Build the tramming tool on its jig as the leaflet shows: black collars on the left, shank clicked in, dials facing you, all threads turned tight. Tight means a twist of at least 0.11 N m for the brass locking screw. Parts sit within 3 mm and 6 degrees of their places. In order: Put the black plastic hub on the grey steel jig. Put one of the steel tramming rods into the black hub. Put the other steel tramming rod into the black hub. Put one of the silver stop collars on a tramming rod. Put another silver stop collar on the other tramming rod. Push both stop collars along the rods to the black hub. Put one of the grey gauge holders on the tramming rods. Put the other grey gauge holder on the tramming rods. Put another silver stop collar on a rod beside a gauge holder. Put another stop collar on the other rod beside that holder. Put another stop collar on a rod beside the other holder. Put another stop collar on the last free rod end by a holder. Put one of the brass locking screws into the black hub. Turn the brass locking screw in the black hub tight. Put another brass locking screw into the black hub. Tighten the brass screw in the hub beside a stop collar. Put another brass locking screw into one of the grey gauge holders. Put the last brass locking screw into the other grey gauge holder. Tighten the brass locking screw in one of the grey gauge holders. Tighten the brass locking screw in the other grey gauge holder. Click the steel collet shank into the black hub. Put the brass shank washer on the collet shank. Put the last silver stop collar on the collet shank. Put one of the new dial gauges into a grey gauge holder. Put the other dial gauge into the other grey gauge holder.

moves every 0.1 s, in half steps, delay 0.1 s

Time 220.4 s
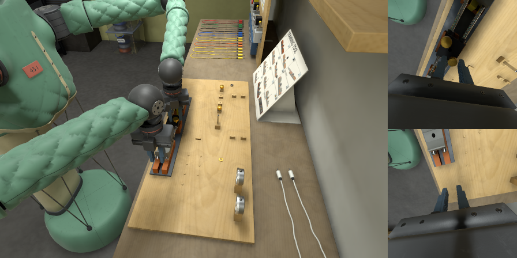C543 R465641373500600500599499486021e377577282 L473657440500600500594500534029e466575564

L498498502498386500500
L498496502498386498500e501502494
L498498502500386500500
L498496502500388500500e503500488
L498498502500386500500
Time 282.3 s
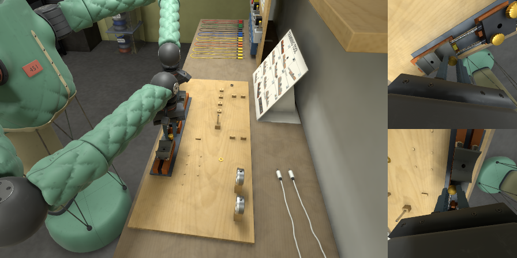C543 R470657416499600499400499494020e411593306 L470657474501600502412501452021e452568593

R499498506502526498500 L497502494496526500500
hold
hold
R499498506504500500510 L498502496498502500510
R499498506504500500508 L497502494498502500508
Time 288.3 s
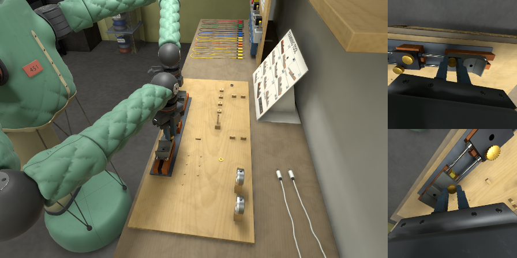C543 R470657415500600498560501580020e411588306 L470658474500600501521499598021e451568594

hold
hold
R498498502500544500500 L498498500500544500500e505496490
R496498504500588498500e507506505 L498498498500588500500
R497498506500612498500 L500498498500612500500
R497498508502612498500 L500498496500612502500
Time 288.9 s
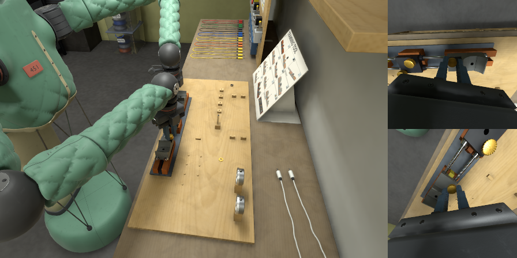C543 R470657415500600497586501552020e412588306 L470658474500600502556498583021e452567593

R499498508504592498500 L500498496500592502500
R499498508504562496500 L497498494498562500500e507506487
R501498508502544496500 L497498494498546500500
R501498508502538498500e509504509 L497498494498540500500
R501498508504538498500e507502507 L497498494498538500500
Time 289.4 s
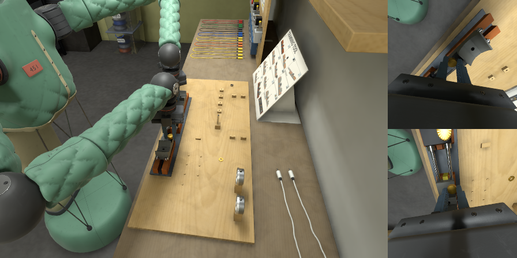C543 R470657415500600497600500490020e412589306 L470658474500600503594499533021e452567593

R501498508504538498500e504504504 L497498494496538502500
R503498508504556496500e505512506 L495498494498556502500e505506493
R503498508502586496500e507518507 L495498494498586502500
R503498508502604496500e507516507 L495498494498606502500
R501498508502612496500e504516504 L495498494498614502500
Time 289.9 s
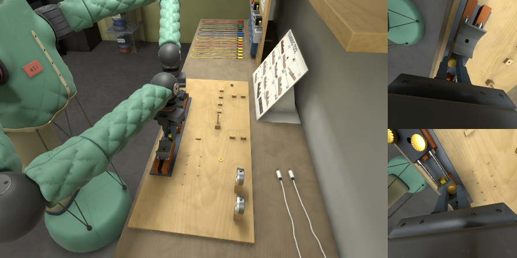C543 R470657415499600497580499440020e412590306 L470658474500600503598500479021e452567593

R501498508501598494500e504512504 L495498494498598502500
R501498506502574496500 L495498494498572502500
R501498506502550496500 L494498497498550502500e505508491
R500498504502540498500 L494498497498542502500
R500498504502538498500 L496498496498538502500
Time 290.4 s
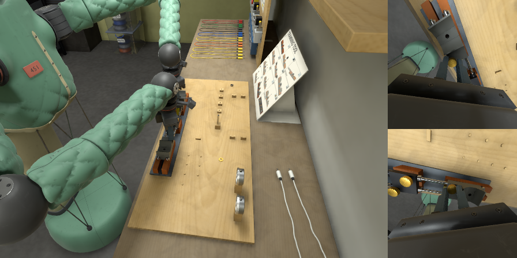C543 R470657416500600497524497403020e412591306 L470658474501600502562501422021e452567593

R500498504502538498500 L496498496498538502500
R500498504502548498500 L496498496498548502500e505502490
R500498504502574496500 L496498496498574502500
R500498504502600496500 L496498496500600502500
R500498502500612496500e505514506 L496498498500612502500e505506491
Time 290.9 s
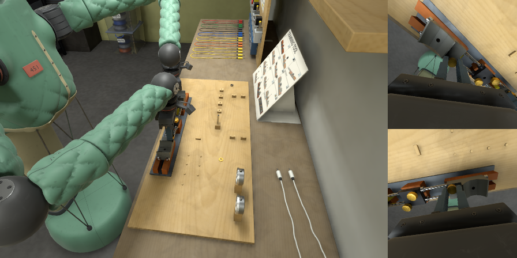C543 R470657416500600498475498403020e411594306 L470658474501600502518502402021e452568593

R498498502500612498500 L496498498500612504500
R498498500502614498500 L496498500500614504500
R498498500502612498500e502514504 L496498500500612502500e505508491
R498498500500612496500 L498498500500612502500
R498498500500612498500 L498498500500612502500e505502491
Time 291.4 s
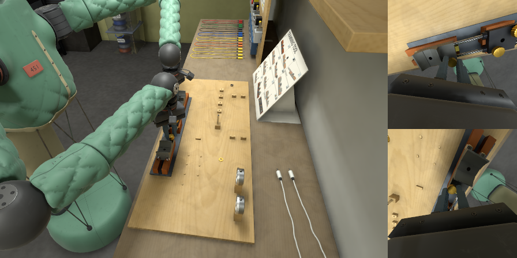C543 R470657416500600498405500469020e411596306 L470658474500600501427501432021e452568593

R498498500500578498500 L498498500500578500500
R498498500500536500500 L498498500500536500500
hold
hold
R498498500500498498510 L498498500500498500510
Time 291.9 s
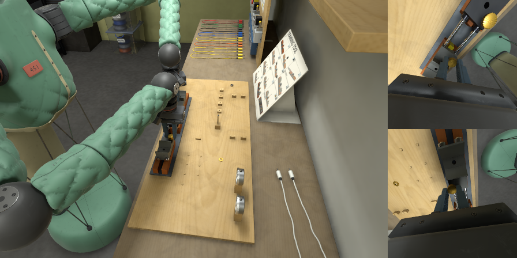C543 R470657416500600498401500513020e411597306 L470658474500600502404501470021e452568593

R498498500500500498508 L498498500500500500508
L498498500500500500500
R498498500500500500500
R496496500
R496490498 L498490500
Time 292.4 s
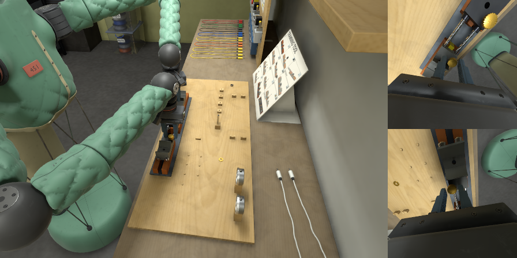C543 R470657416500600498401500513028e411597306 L470658474500600502405500470029e452568593

R496484498500498500500 L498482502500496500500
R498486498500480500500 L498484502500464498500
R498492500500456500500 L498492500500422498500e504502496
R498496500500440500500 L498498500500394498500e505500491
R498496500500436500500 L498498500500388498500
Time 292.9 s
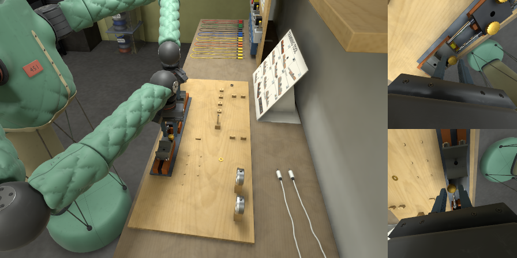C543 R470655416500600498400500493028e411596305 L470656474500600501421501439029e451566593

R498498498500436502500 L498496500500386498500e505504491
R498498500498438502500 L498496500500388498500
R498498500498436500500e507494505 L498496498500386498500e505502491
R498498500500436500500 L498498500500386498500
R498496500500436500500 L498498500500386498500e505502491
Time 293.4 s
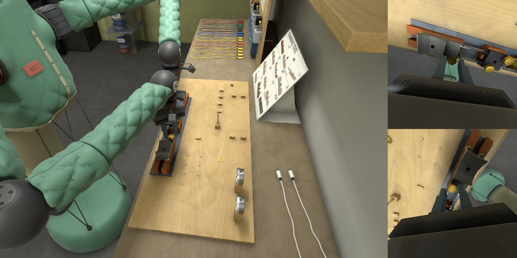C543 R470656416500600498420499440028e411594305 L470656474500600502509502400029e451566593

R498496500500436502500 L498498500500386498500
R498496500500436502500 L498496500500388498500e505502491
R498498500500438502500 L496498500500388498500
R498496502500436500500 L498496500500386498500e505502491
R498498500500438500500 L498498500500388498500
